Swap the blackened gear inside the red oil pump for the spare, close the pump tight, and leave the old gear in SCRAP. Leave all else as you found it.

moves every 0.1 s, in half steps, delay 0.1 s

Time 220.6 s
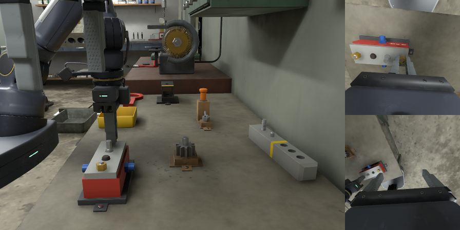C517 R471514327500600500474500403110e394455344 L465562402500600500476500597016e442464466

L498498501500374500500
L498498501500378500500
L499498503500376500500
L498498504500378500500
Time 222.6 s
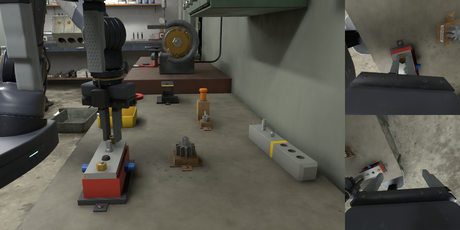C517 R471514327500600500474500403110e394455344 L465562403500600500599500489016e415454438

L498498501500470500500
hold
L499500503500508500500
L498500501500550500500
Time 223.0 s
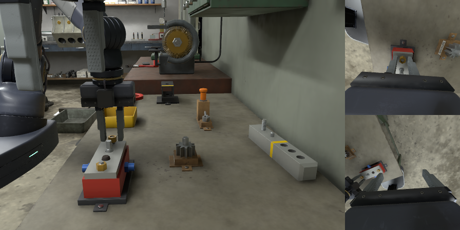C517 R471514327500600500474500403110e395455344 L465562403500600500600500501028e414454437

L498500501500594500500
L498498501500618500500
L498498501500624500500
L498498501498624501500
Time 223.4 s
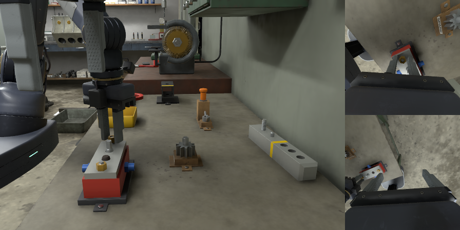C517 R471514327500600500474500403110e395455344 L465562402500600500575500433028e419454443

L498500501498626501500
L499498503500624500500
L498498501500624500500
L498498501500622500500
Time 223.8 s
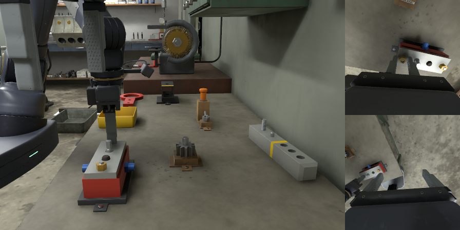C517 R471514327500600500474500403110e394455344 L465562402500600500496500400028e425455450

L498500501500624500500
L498500501500622500500
L498500501500622500500
L498498501500622500500
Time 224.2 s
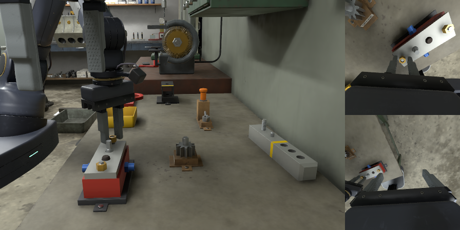C517 R471514327500600500474500403110e394455344 L465562402500600500415500447028e431457456

L497498502500624500500
L498498501500626500500
L498500501500624500500
L498500501500622500500
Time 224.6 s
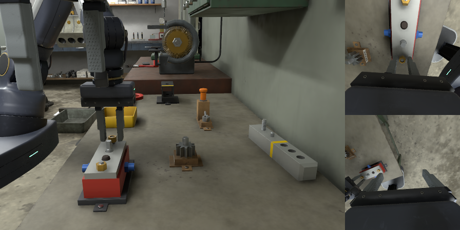C517 R471514327500600500474500403110e394455344 L465562403500600500405500532028e436460461

L498500501500624500500
L498498501500622500500
L498498501500624500500
L498498501500624500500
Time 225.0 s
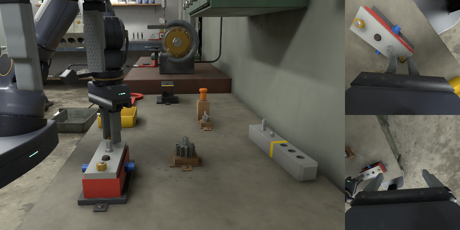C517 R471514328500600500474500403110e394455344 L465562402500600500453500588028e441463465

L498500501500624500500
L498500501500624500500
L498500501500618500472
L498498501498576501500
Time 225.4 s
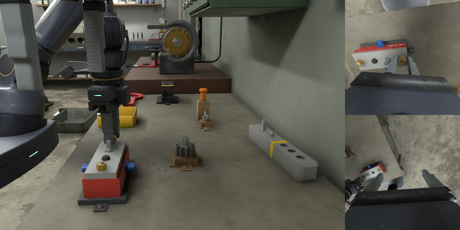C517 R471514328500600500474500403110e394455344 L465562403500600501537499593028e446468469

L498498501498528501500
hold
hold
hold
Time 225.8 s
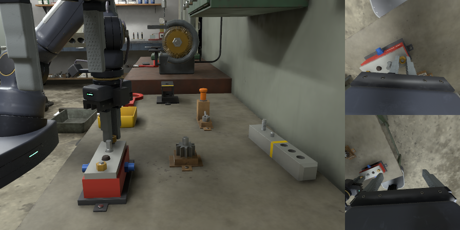C517 R471514328500600500474500403110e394455344 L465562403500600500548500588017e446468470

L498500501500492500500
L498500501500454500500
L498500501502410499500
L498500501502386499500
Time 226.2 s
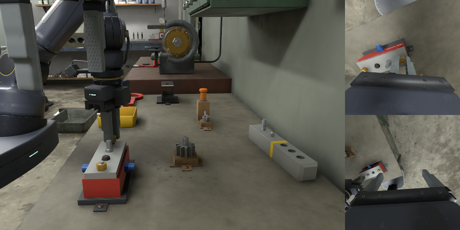C517 R471514328500600500474500403110e394455344 L465562402500600500519500598016e444467469

L498500501500380500500
L498500501500380500500
L499500503502380499500
L499500503502378499500
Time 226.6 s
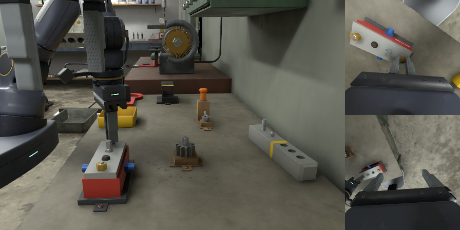C517 R471514327500600500474500403110e395455344 L465562402500600500431500573016e440462465

L499500503500378500500
L498500504500378500500
L498500504502380499500
L498500504501382502500
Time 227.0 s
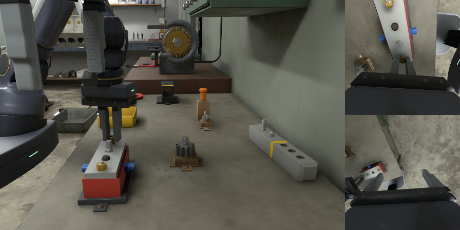C517 R471514327500600500474500403110e395455344 L465562402500600499400500506016e435459460

L498500504501380502500
L498500504503378501500
L497500502502378499500
L497500502500378500500
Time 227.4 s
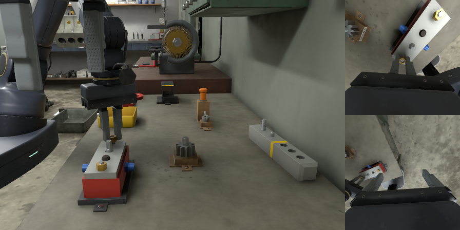C517 R471514327500600500474500403110e394455344 L465562402500600500430500428016e430456455

L497500502501382502500
L497500502501382502500
L497498502500380500500
L497498502500380500500
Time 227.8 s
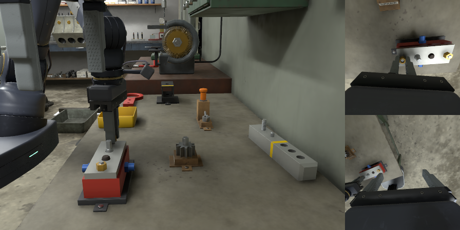C517 R471514327500600500474500403110e394455344 L465562402500600500517500401016e424455450

L497498502500378500500
L496498501500378500500
L496498501500380500500
L496498501500380500500
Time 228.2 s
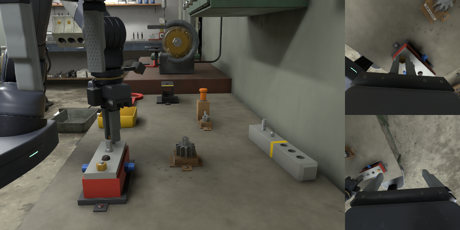C517 R471514327500600500474500403110e394455344 L465562403500600500580500440016e419454443

L496498501500388500500
L498494501500426500500
L498490501
L498492501500496500500
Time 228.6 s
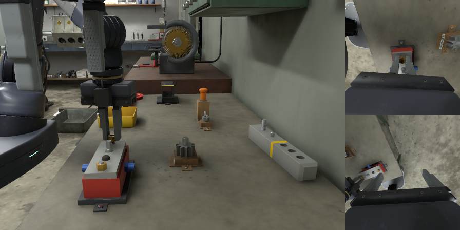C517 R471514327500600500474500403110e394455344 L465561403500600500599500489016e414454439

L498496501
hold
hold
L498484501500510500500
L496472501500524500500
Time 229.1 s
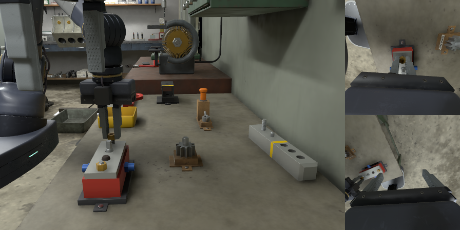C517 R471514327500600500474500403110e395455344 L465560403500600501599500487016e414454439

L476474500498554501500
L455486502500582500500
L445494501500598500500
L445498501500600500500
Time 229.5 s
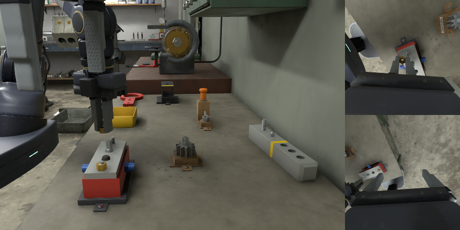C517 R471514327500600500474500403110e395455344 L458556402500600500580500440016e413451447

L450506501500600500500
L452516501500600500500
L460530501501604502500
L470538502499602503500
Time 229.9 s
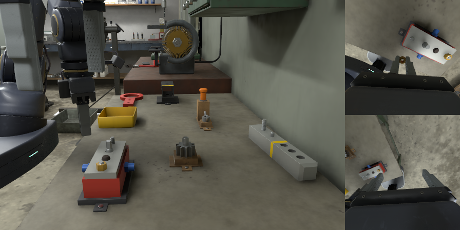C517 R471514327500600500474500403110e395455344 L448559402500600500520500402016e414450452

L478546500499600503500
L484548501500602500500
L488550501499600498500
L491548501500598500500
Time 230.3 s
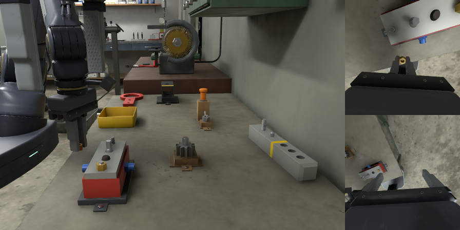C517 R471514327500600500474500403110e395455344 L445571402500600500443500418016e422453450

L495544503500582500500
L498538501500562500500
L498528501498534501500
L498520501500512500518
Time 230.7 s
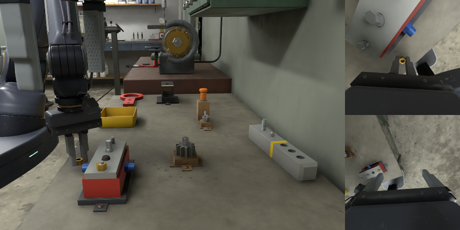C517 R471514327500600500474500403110e395455344 L444578402499600500417499445016e429457448

L498510501
hold
hold
hold
hold
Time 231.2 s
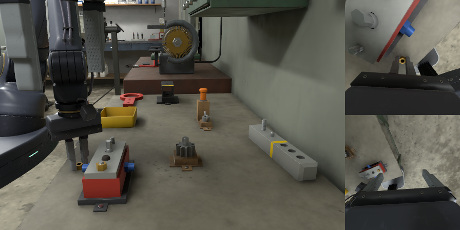C517 R471514327500600500474500403110e395455344 L444579402500600500417500444016e429458447

hold
hold
hold
hold
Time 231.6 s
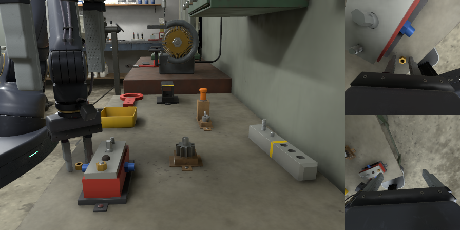C517 R471514327500600500474500403110e395455344 L444579402500600500417500444034e429458447

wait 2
L498482501500504500500
L498462501500510500500
L500440500499536498500
L502428499500564500500
L507416493500586500500
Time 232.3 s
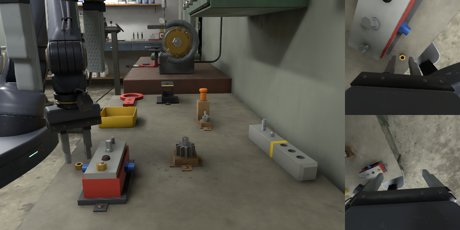C517 R471514327500600500474500403110e395455344 L445568402500600500406500466034e427455455

L512412482500600500500
L524424464500604500500
L536442446500606500500
L547470431501606502500
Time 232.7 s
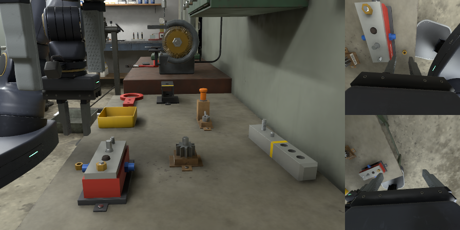C517 R471514328500600500474500403110e395455344 L448554397500600500404500528034e429456460

L552490423500606500500
L554500419500606500500
L552502420500604500500
L548508428500594500500
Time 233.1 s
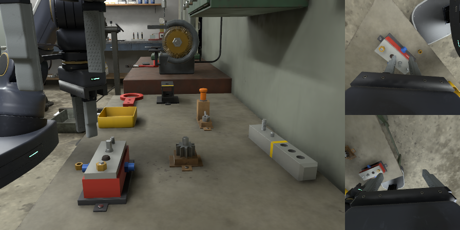C517 R471514327500600500474500403110e394455344 L459551381500600501447499585034e441466450

L540514441497580499500
L522522465497554499500
L508526487499530498500
L500518500499510498500
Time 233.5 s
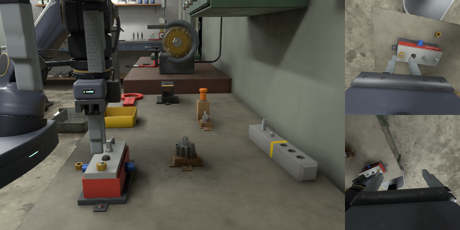C517 R471514327500600500474500403110e394455344 L466555371499600500494499600034e447474443

hold
L498500501
L498498501500500500500
hold
hold
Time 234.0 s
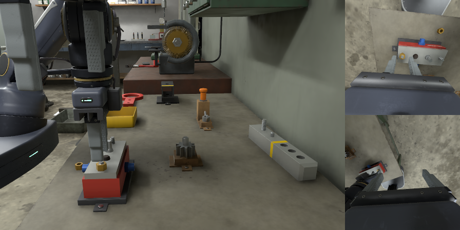C517 R471514327500600500474500403110e394455344 L466557371500600500496500600034e447474443

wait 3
L498512501500500500494
L498526501
L498532501
L498526501
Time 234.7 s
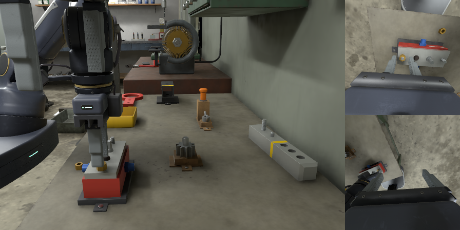C517 R471514327500600500474500403110e394455344 L466561370500600500496499600029e448476442

L498516501
hold
hold
L499498503499500498472
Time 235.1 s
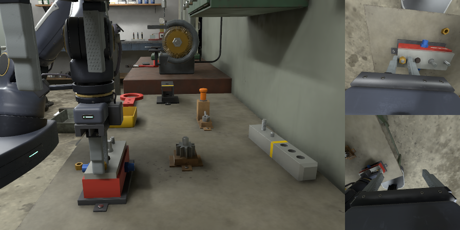C517 R471514327500600500474500403110e394455344 L466563370500600500496500600028e449477441

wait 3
L498498501
hold
hold
L498498501500454500500
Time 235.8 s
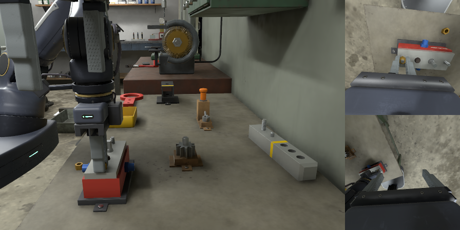C517 R471514327500600500474500403110e394455344 L466563370500600500497500600016e449477442

L498498501500406500500
L498498501500380500500
L499498503500382500500
L499498503500382500500
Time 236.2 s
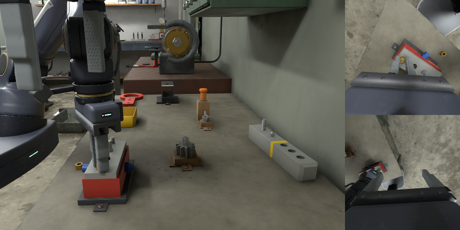C517 R471514327500600500474500403110e394455344 L466563370500600500431500572016e444473439

L499498503500380500500
L499498503500378500500
L498498504500380500500
L498498504500380500500
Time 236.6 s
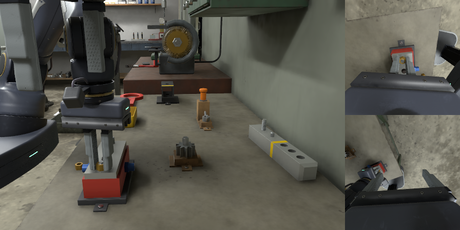C517 R471514327500600500474500403110e394455344 L466563370500600500400500496016e438470435

L498498504500382500500
L497498502500382500500
L497498502500382500500
L497498502500380500500
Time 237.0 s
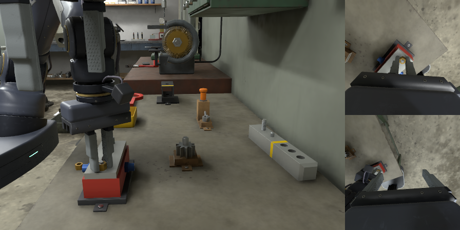C517 R471514327500600500474500403110e394455344 L466563370500600500436500423016e432467431

L497498502500380500500
L497498502500378500500
L497498502500378500500
L497498502500380500500
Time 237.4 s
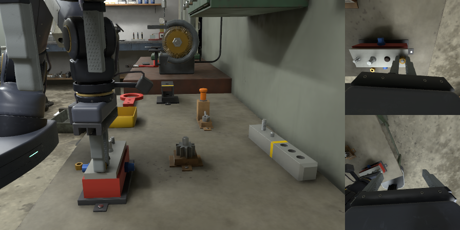C517 R471514327500600500474500403110e394455344 L466563370500600500516500401016e426466426

L497498502500382500500
L496498501500380500500
L496498501500380500500
L496498501500382500500
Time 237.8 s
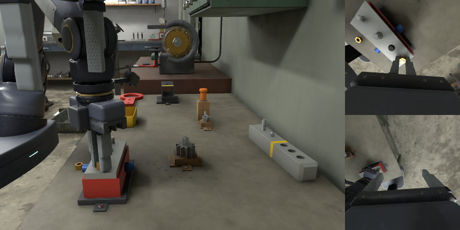C517 R471514327500600500474500403110e394455344 L466563371500600500584500446016e419466421

L497498499500388500512
L497498499500430500500
L497498499500472500500
L498498501
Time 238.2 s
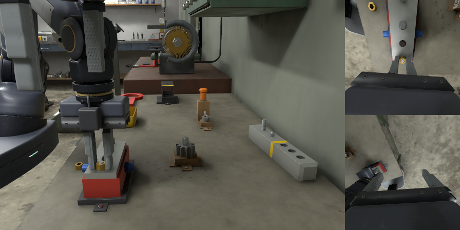C517 R471514327500600500474500403110e394455344 L466563370500600500600500497028e415467417

L499500503500508500500
L499500503500548500500
L499498503500594500500
L499498503500620500500
